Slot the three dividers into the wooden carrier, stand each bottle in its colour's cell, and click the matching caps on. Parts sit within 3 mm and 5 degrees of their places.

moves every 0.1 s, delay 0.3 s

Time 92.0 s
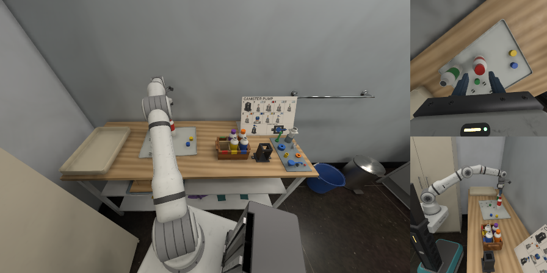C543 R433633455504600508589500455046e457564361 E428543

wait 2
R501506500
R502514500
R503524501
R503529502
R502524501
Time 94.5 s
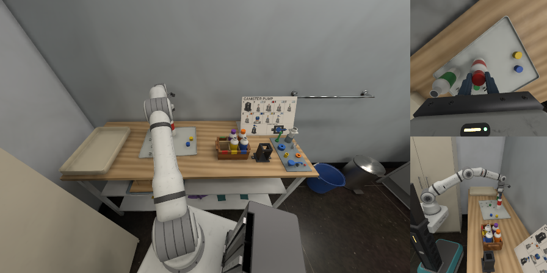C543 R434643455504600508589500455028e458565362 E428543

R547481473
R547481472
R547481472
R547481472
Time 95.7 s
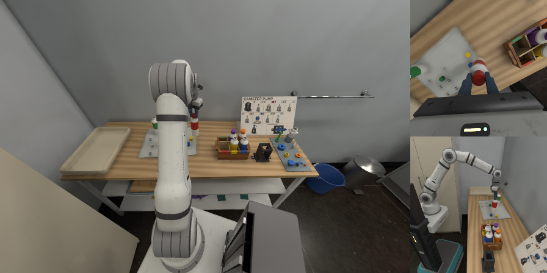C543 R490616424504600508589500455028e484528331 E428543

R550499471
R549500471
R548500472
R545500474
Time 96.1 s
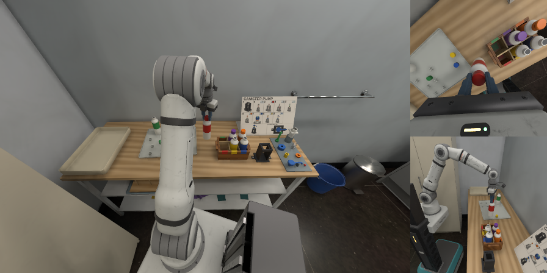C543 R508615414504600508589500455028e491523322 E428543

R535500480
R523500487
R511499494
hold
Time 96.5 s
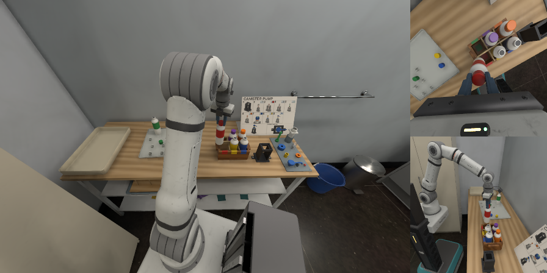C543 R527615403504600508589500455028e496521316 E428543

hold
hold
hold
R500502505
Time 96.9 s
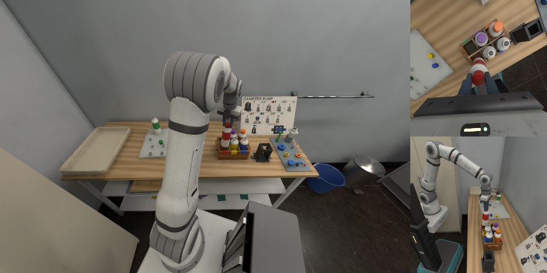C543 R531615401504600508589500455028e497521316 E428543

R501505510
R501510509
R501514505
R500520501
R500527501
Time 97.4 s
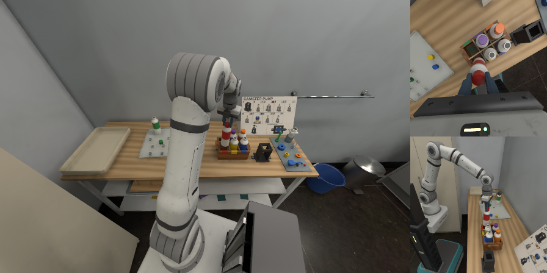C543 R531617404504600508589500455028e498523318 E428543

R500536500
R500541500
R500541499
R500535500
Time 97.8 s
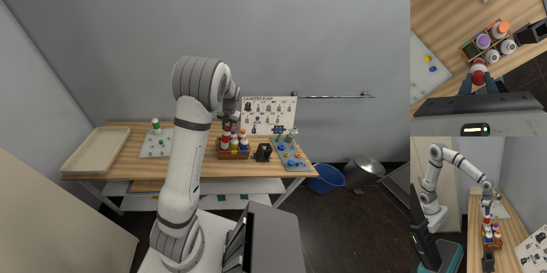C543 R532628404504600508589500455028e499525323 E428543

R500524500
R500514500
hold
hold
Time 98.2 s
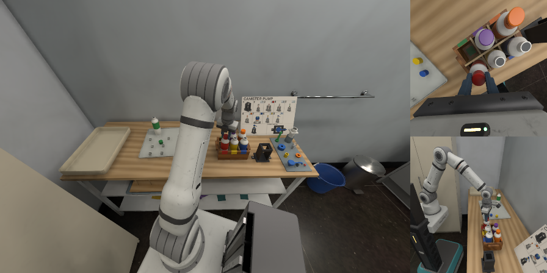C543 R532642404504600508589500455028e502529329 E428543

hold
R500499500
R500498500
R499498501
hold
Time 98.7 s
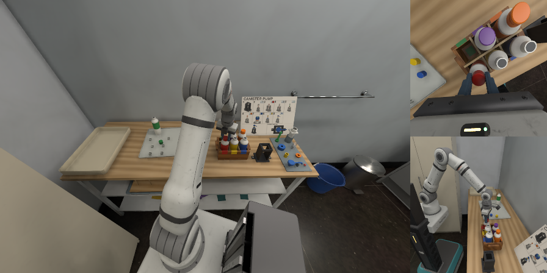C543 R532643404504600508589500455028e502529329 E428543

R499502501
R499503500
R499503500
hold
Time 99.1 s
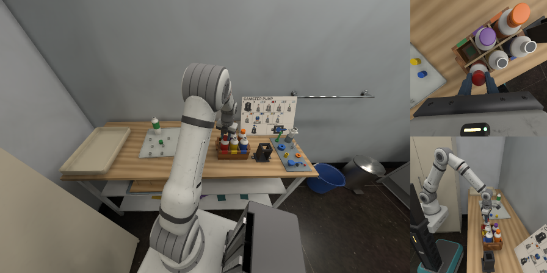C543 R531643404504600508589500455028e502529329 E428543

R500502500
hold
R500500500
hold
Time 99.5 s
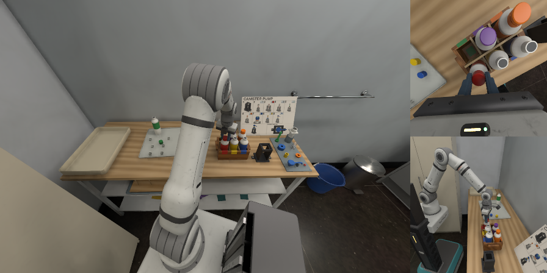C543 R531643405504600508589500455028e502530329 E428543

hold
hold
R500500500500500500518
hold
R500501500
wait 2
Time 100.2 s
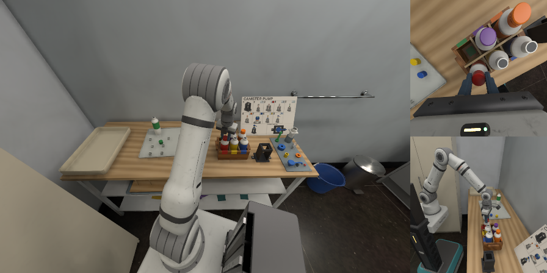C543 R531643404504600508589500455035e502530329 E428543

hold
R500499500
R500493500
R499485500
R492477503
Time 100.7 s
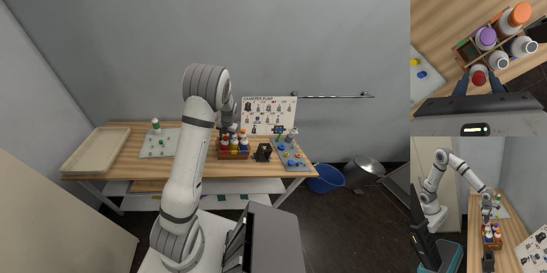C543 R531644404504600508589500455046e502530329 E428543

R482473508501499500500
R468477514501498500500
R456483518501498499500
R449489521502497499500
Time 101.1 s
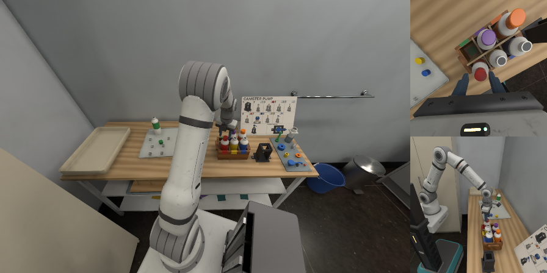C543 R528636406504600508590500455046e499527326 E428543

R447492523503496499500
R447494523503495499500
R447495523503495499500
R447497523504495499500
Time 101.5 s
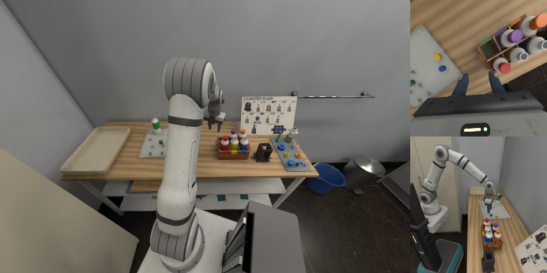C543 R506630415506599512592500460046e491526327 E428543

R447498523504495499500
R447500522504495499500
R447502523504496499500
R447504523503496499500
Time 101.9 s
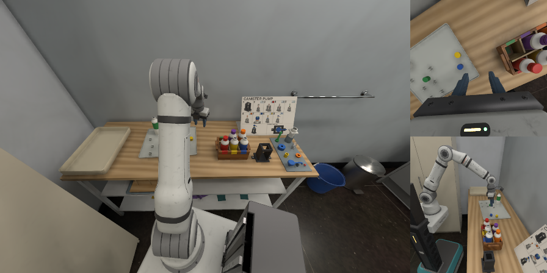C543 R487629423506598516594500466046e482527330 E428543

R447504523503495499500
R447504523504495499500
R447503523504495499500
R447503523504495500500
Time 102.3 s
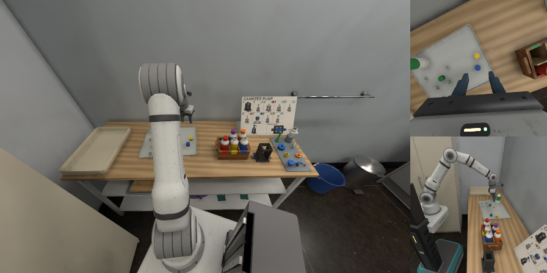C543 R465630432507597521596499472046e473532336 E428543

R447504523504495500500
R447504522504495500500
R447504522504495499500
R447504523504496499500
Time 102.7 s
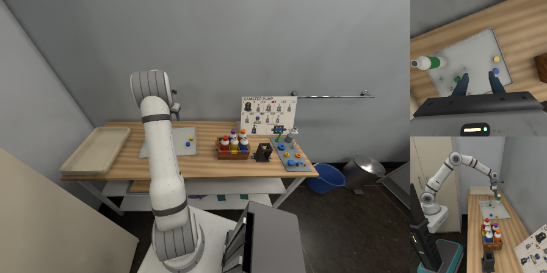C543 R443631441506596527598500478046e463538342 E428543

R447504524504496500500
R448504523503496500500
R450504521502497500500
R460503517501498500500
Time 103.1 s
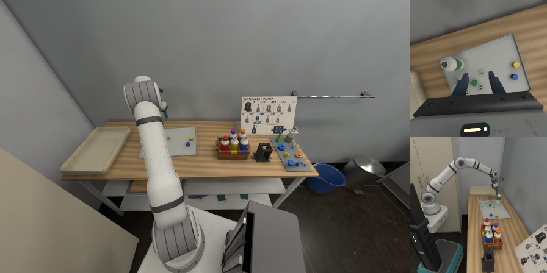C543 R421633450506595532599499484046e452549349 E428543

R472502511
R486500506
hold
hold
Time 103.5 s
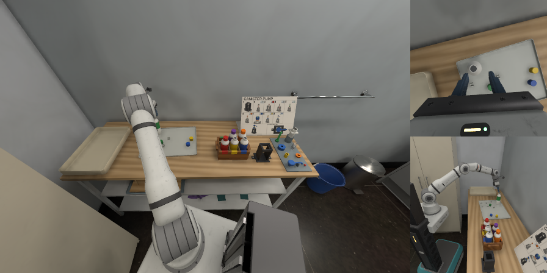C543 R404635456505594534599499487046e443562355 E428543

hold
hold
hold
R501506502
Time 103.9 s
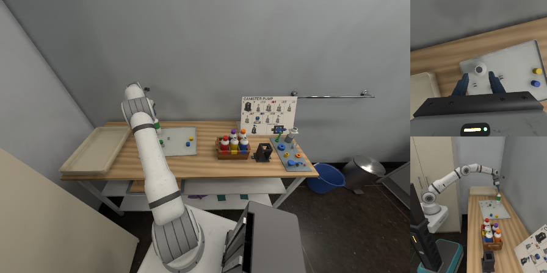C543 R403634457505594534599499487046e442563355 E428543

R501512505501500500500
R502522508
R502526510
R502524508
R501515505
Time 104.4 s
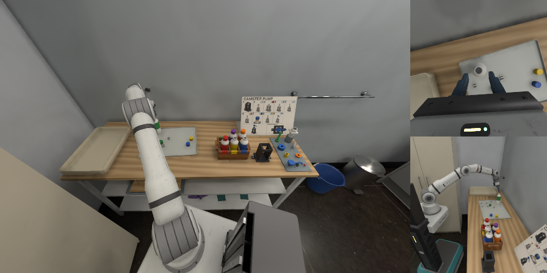C543 R403638458505594535599500487046e442566357 E428543

R500506502
hold
R500500500
hold
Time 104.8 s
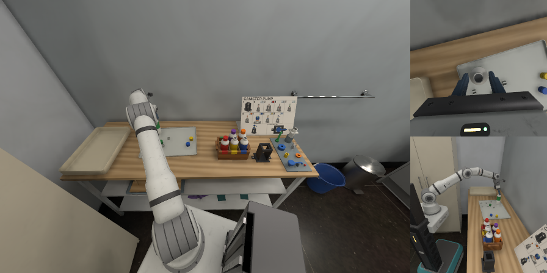C543 R404646461505594535599500487046e442571359 E428543

hold
hold
R500500500500500500460
R500500500500500500460
R500500500500500500460
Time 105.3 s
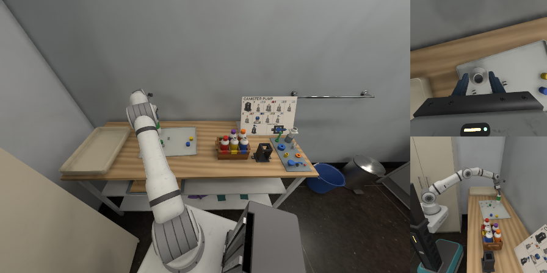C543 R403646461505594535599500487046e441571359 E428543

hold
R500499500500500500463
hold
R500500500
hold
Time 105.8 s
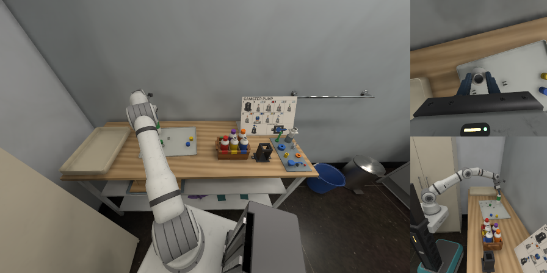C543 R403646461505594535599500487024e441571359 E428543

R501496499
R503489499
R512480496
R528475491
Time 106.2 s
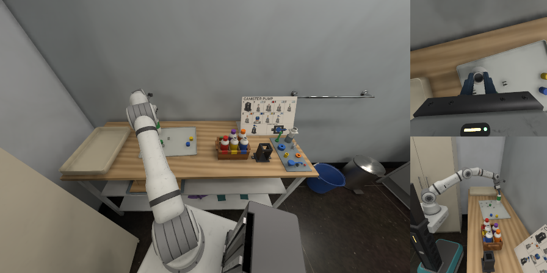C543 R403646461505594535599500487022e441571359 E428543

R542474485
R551476482
R553480481
R554482481
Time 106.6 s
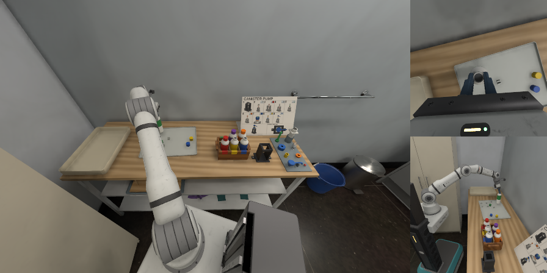C543 R416636457505594535599500488022e447559355 E428543

R555483481
R555483482
R555485482
R555486481
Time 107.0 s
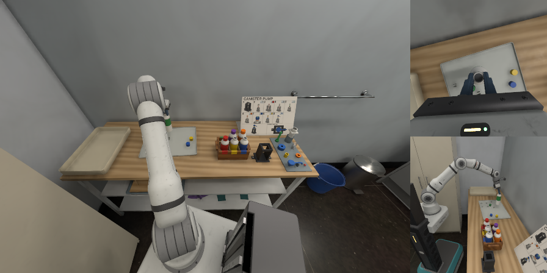C543 R435629451504594535599500488022e460543346 E428543

R556487481
R556488481
R556490481
R556491481
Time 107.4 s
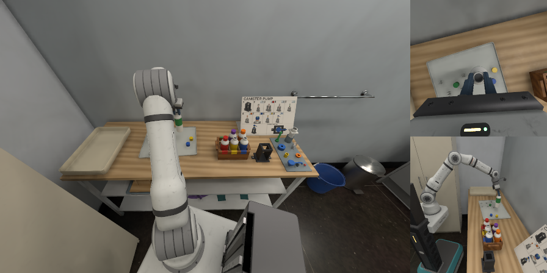C543 R458623444505594535599500488022e471533338 E428543

R556492481
R556493481
R556494481
R556494481
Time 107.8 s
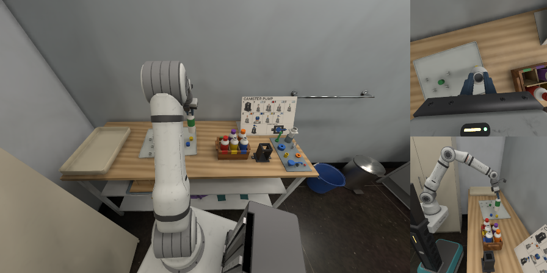C543 R484619435505594535599500488022e480527330 E428543

R556495481
R556497481
R555497482
R555498482
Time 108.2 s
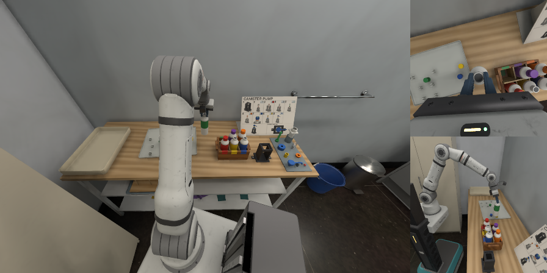C543 R504618429505594535599500488022e489524324 E428543

R547499484
R534500488
R519500493
hold
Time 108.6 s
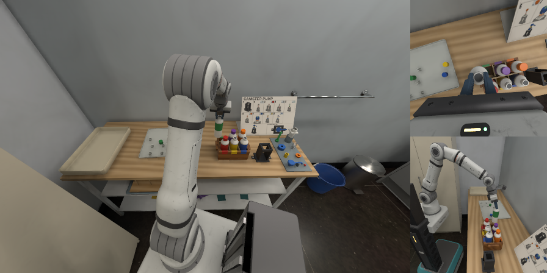C543 R528617421505594534599500487022e496523321 E428543

R501500500
hold
hold
hold
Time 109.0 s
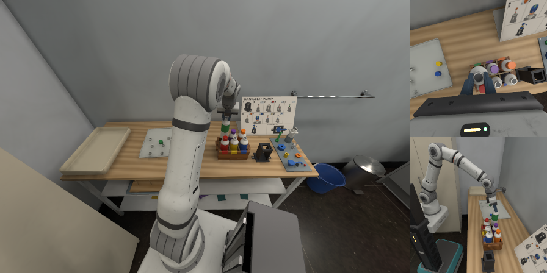C543 R531617420505594534599499487022e498523320 E428543

R499504500
R497509501
R498516501
R499523501
R500533500
R500542500
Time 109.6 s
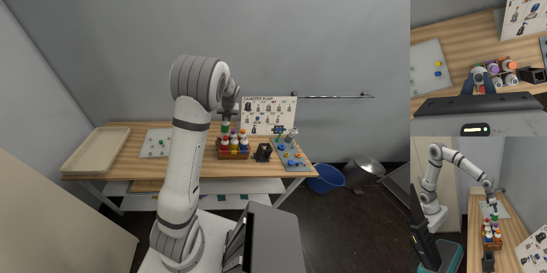C543 R531619420505594534599499487022e498524321 E428543

R500544500
R500540499
R500528499
R500516500
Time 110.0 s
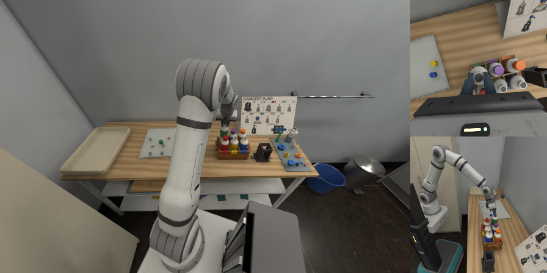C543 R531634420505594534599499487022e501528328 E428543

R500507500
hold
hold
hold
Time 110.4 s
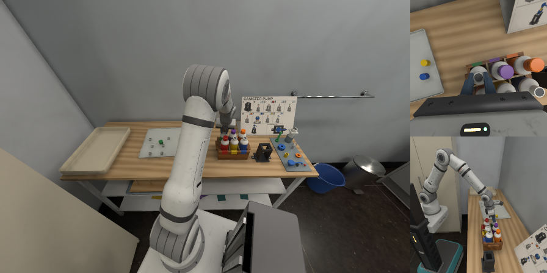C543 R531644420505594534599499487022e502531331 E428543

R500500500500500500500
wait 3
R500500500500500500525
hold
R500501500499500500500
hold
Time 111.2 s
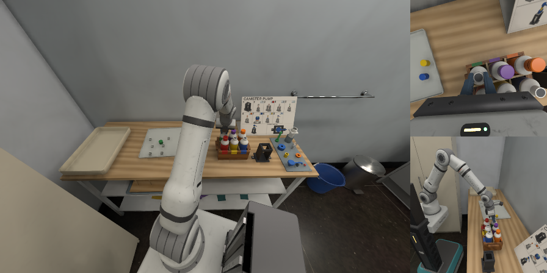C543 R531644420505594535599499487022e502531331 E428543

hold
hold
hold
R500499500
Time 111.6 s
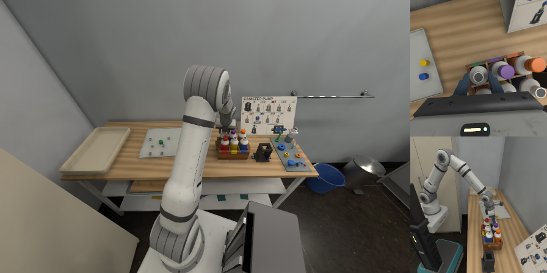C543 R531644420505594534599499487047e502531331 E428543

hold
R500493500
R499486500
R495480502
R489480504499501500500
R476485510497505501500
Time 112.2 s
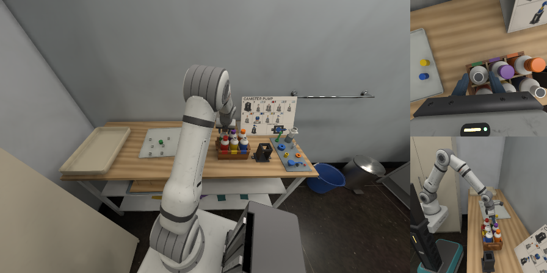C543 R531643420505594534599499487047e502530330 E428543

R462492516495509501500
R453504519493512501500
R452515519492514502500
R454523517492515503500
